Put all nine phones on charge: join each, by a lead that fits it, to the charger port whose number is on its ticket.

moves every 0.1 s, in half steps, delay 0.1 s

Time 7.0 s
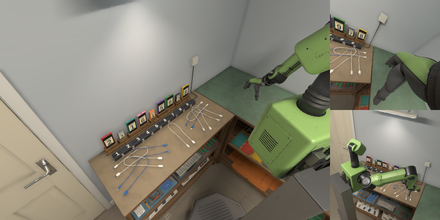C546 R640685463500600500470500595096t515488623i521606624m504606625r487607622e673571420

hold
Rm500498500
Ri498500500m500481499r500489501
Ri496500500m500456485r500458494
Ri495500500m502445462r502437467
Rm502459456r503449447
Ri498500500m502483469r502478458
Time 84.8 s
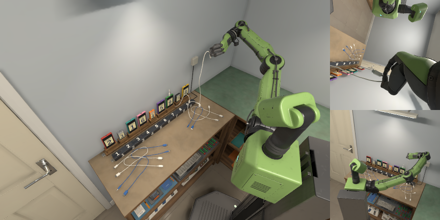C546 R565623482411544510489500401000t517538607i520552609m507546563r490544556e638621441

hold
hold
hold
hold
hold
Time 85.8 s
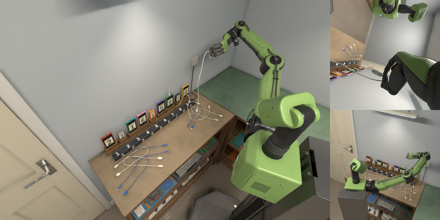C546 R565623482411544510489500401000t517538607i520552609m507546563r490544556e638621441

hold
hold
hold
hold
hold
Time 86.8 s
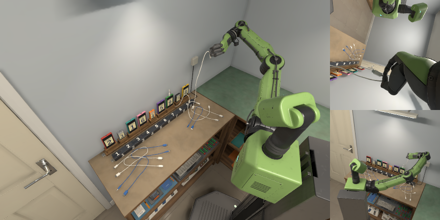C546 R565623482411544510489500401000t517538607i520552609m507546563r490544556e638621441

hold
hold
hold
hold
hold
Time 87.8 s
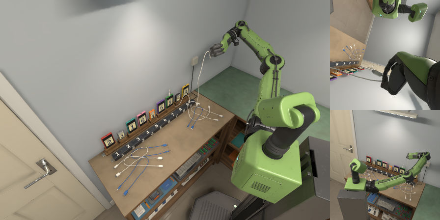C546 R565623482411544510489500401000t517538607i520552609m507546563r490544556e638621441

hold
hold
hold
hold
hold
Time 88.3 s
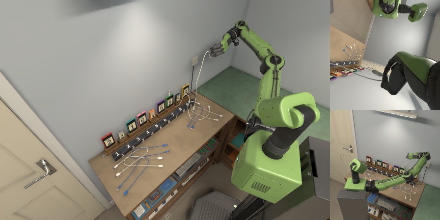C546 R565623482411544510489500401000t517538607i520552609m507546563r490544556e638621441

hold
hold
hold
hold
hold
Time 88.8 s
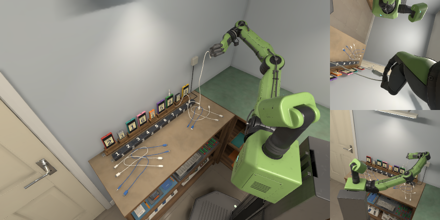C546 R565623482411544510489500401000t517538607i520552609m507546563r490544556e638621441

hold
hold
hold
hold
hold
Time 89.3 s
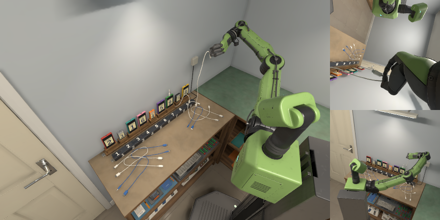C546 R565623482411544510489500401000t517538607i520552609m507546563r490544556e638621441

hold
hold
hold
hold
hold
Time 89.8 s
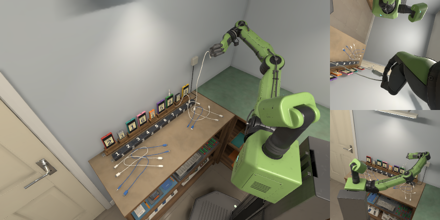C546 R565623482411544510489500401000t517538607i520552609m507546563r490544556e638621441

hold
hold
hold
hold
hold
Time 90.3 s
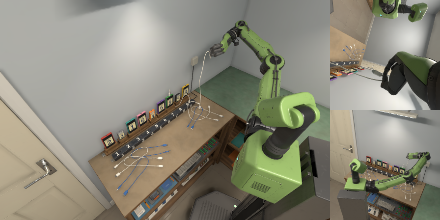C546 R565623482411544510489500401000t517538607i520552609m507546563r490544556e638621441

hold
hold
R491500487508494500500
R482502474515486498500
R472506461523476498500
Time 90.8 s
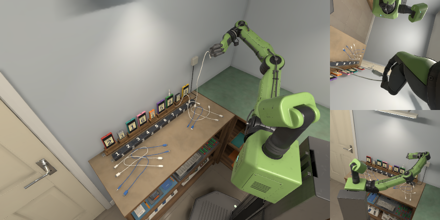C546 R564623480410543509492504400000t517538607i520552609m507546563r490544556e637620441

R464506450528468497500
R463510446530464498500
R466510445527462499500
R470514444525462501500
R472518444523460500500
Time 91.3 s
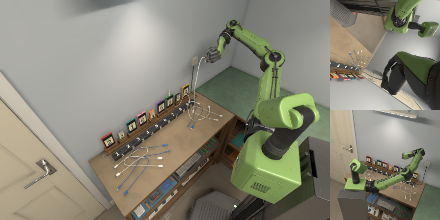C546 R557625469410544496517525405000t517538607i520552609m507546563r490544556e633614438

R476526443518460501500
R481530443514458502500
R489540445510456503500
R496546449505454504500
R501544461499462502500
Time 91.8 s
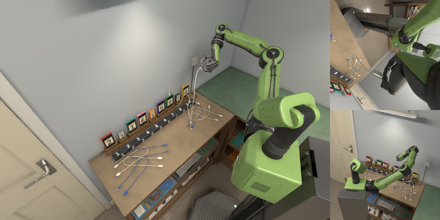C546 R551634452417545467552540424000t517538607i520552609m507546563r490544556e627608437

R503534474498472501500
R504520487498486501500
hold
hold
hold
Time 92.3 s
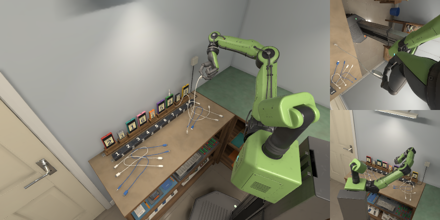C546 R552639447423543452564539433000t517538607i520552609m507546563r490544556e625609438

hold
hold
hold
R501500498
B500500507
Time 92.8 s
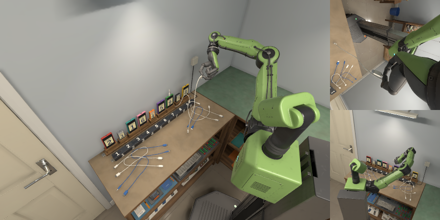C546 R552639447423543452563539433000t517538607i520552609m507546563r490544556e625609438

B500500523
B500500542
R494502498 B500500555
B500500559
B500500553
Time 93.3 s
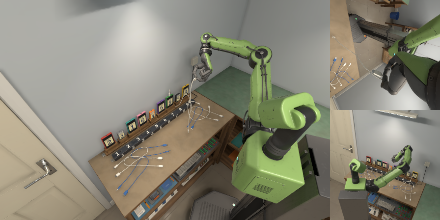C546 R540639441428543445570539440000t517538607i520552609m507546563r490544556e614609439

B500500538
B500500517
hold
R505498503
hold
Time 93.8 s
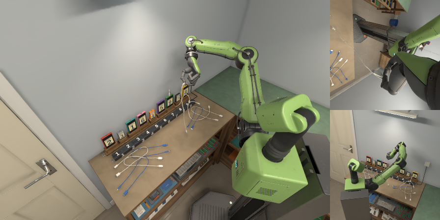C546 R527640432435543437576539448000t517538607i520552609m507546563r490544556e601609439

hold
hold
hold
hold
hold
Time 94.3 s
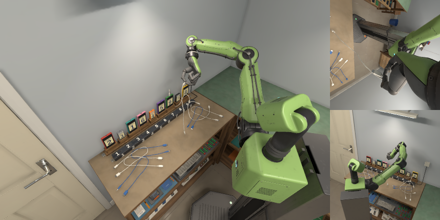C546 R528639432435543438576539448000t517538607i520552609m507546563r490544556e601609439

hold
hold
hold
hold
hold
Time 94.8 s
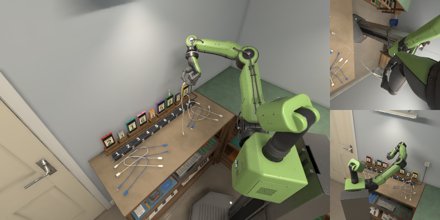C546 R528639432435543438576539448000t517538607i520552609m507546563r490544556e601609439

hold
R504526500492490503500
R508554502485480508500
R508578523476480515500
R509584548474490520500
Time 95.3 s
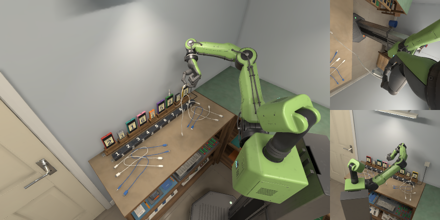C546 R529646432439536429579538452000t517538607i520552609m507546563r490544556e599616443

R514582573474506523500
R518574586478520525500t503514492i502487491
R521566597483532520500t503516490i502485489
R525562603486542513500t503518488i503483487
R527558607487548507500t504520487i504482486
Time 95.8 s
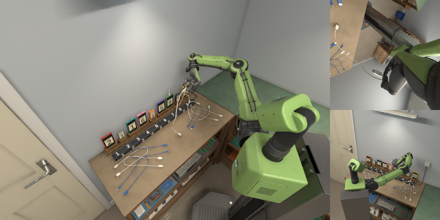C546 R533665453425509434563541434000t517538607i519552609m507546563r490544556e604638452

R530556606486552504500t505522485i505480484
R531554604484554501500t505522484i505480483
R532552603483558498500
R527548603483560493500
R523546602483560493500
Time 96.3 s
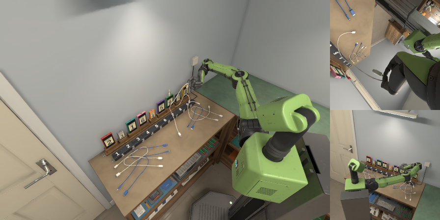C546 R539677479405501470529532410000t517538607i519552609m507546563r490544556e611654453

R517542601483562493500
R511538599480562494500
R505534598479560493500
R501536596477560497500
R498540594478560500500
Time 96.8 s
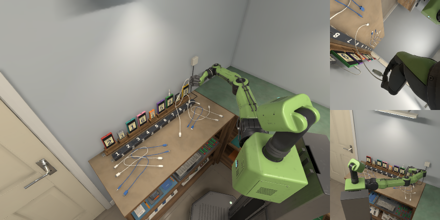C546 R543688507403507522479516403000t517538607i519552609m507546563r490544556e614665453

R494548592478562502500
R489558585483560502500
R485564571489554503500
R485556551495542502500
R486540531497528501500
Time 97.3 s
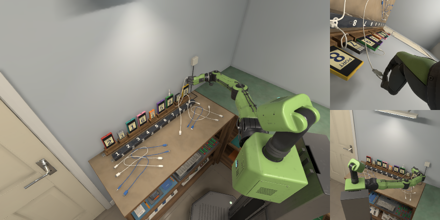C546 R543704531428513568431500427000t517538607i519552609m507546563r490544556e615677451

R490520515500516500500
Rt503521486i504481485
Rt503517489i504484488m500500499r500500499
Rt502512493i503488492
Ri502489492
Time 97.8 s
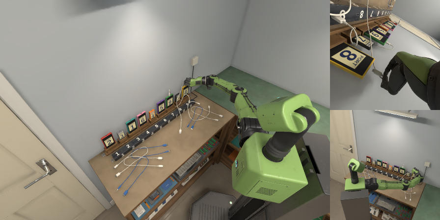C546 R542708535435513575424499435000t517538607i519552609m507546562r490544555e614679450

Rt502511493
hold
hold
hold
R500508496
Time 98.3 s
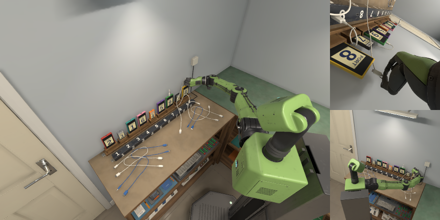C546 R541708535435513575424499434000t518538607i520552609m507546562r490544555e614679450

R501514494502498501500
R501516494502500501500
R499512497
R498510499
R498510499500502500500t501513492i502488491m500500501r500500501
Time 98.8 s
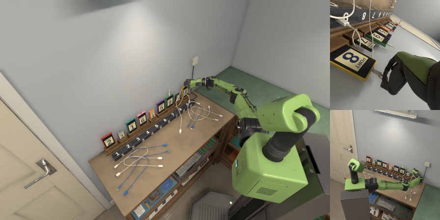C546 R541710534435512575425500434000t518538607i520552609m507546562r490544555e614681450

R499512502t502515491i502486490
R499514502500502500500t503517489i503484488
Rt505519487i504483486
Rt505520486i504481484
Rt505519488i504484487
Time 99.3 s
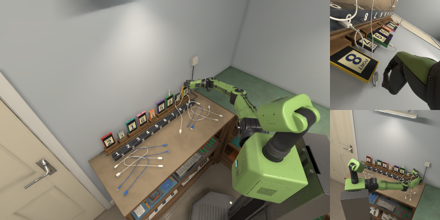C546 R541713534436512576424500435000t516541605i520549607m507546563r490544556e614682449

Rt505519487
Rt505519488r500499500
Rt505517489i504485488m500499501
Rr500499501
Rt504514491i503488490m500500499r500501500
Rt503511493i502491493m500501497r500501498
Rt503507495i502494495
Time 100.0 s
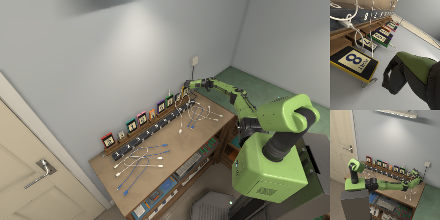C546 R541712534436512576424500435000t516541606i519550608m507545563r490543556e614682449

Rt502503497i501498497m500501497r499501498
Rt502499499i501501499m500500499
R499498497494498499500t502498500i501502500m500500501r500500501
R498490490485496499500t501495501i500506501m500499505r500498504
R497482480471490498500t500491501i499510501m500498510r501496507
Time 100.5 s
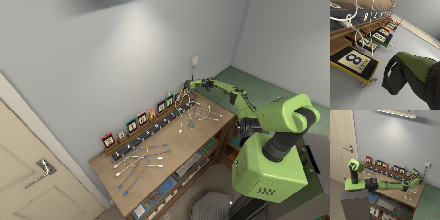C546 R541712533436515575424498435000t517539605i520552607m507546560r490544555e615681450

R494476468457486495500t500491501i498511501m499499509r500497510
R489476456448484491500t500494501r500499508
R484480444443484488500i499503500m500500506
R482484436440484484500t501500500
R481488429440484482500i500499500
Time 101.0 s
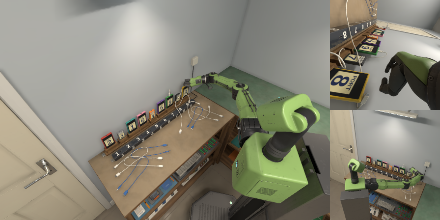C546 R539709524430542558431478432009t517530606i518564608m506544571r490540566e616672452

R479492423441484478500t500501500
R479498419441486475500
R479504416441490471500t500501500i500499499
R480508415442492469500
R480514413444496466500
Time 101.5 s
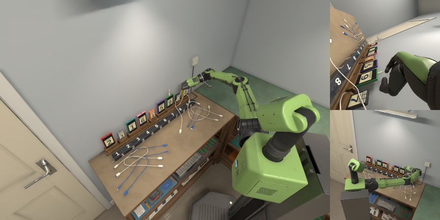C546 R534709501440579513431456443007t517531606i518563608m507544574r490541566e613659453

R480520413445500462500
R480526413447504459500
R482532414450508458500
R484538419454514455500
R486546427459520453500
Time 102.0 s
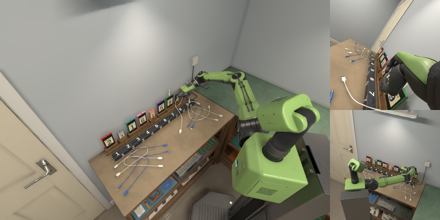C546 R530715480466591477416460463007t518532606i518562607m507544574r490541566e609654454

R489554435463528454500
R491562443469534452500
R495560454475534457500
R498548470486528467500
R499532484492518480500
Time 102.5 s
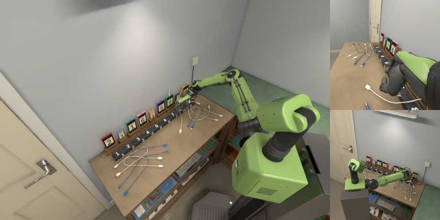C546 R529731462496587451400494497007t518532606i518562607m507544574r490541566e601649454

R501514494497508492500
R501504498
hold
R498500499500500500500
hold
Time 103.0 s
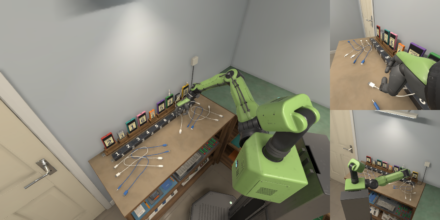C546 R529734460498586450400500503007t518532606i518562607m507544574r490541566e601649454

hold
R500502500
R500516500e500516500
R500534500e500534500
R500548500e500546500
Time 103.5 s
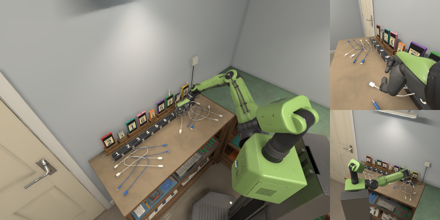C546 R529736460498586450400500503007t518532606i518562607m507544574r490541566e601650454

R499550502e500548500
R499544502e500546500
R498530499e500532500
hold
hold
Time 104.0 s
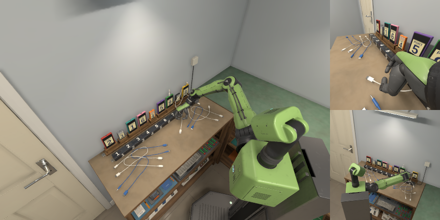C546 R529746460498586449400500503007t518532606i518562607m507544574r490541566e601662454

hold
hold
hold
R499516497504504500500
R499530493509506500500
R499536488509508500500
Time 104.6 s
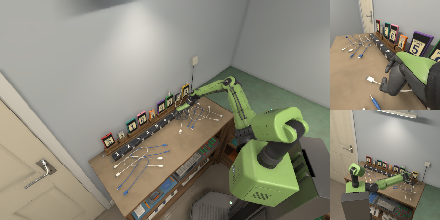C546 R529747460498587450400500504007t518532606i518562607m507544574r490541566e601662454

R498532490509506500500
R499520493507504499500
hold
R500502500
hold
